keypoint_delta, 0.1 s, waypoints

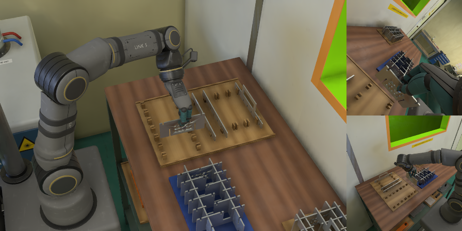R 23 864 813, -1 100 0, 33 0 -94, 0, tips 13 35 105, 17 46 105, 3 45 106. Base. Camera 1015, 0 72 69, 100 0 0

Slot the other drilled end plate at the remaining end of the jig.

R534492414501501500501501500t502512495i500494498m500496498 B500500500
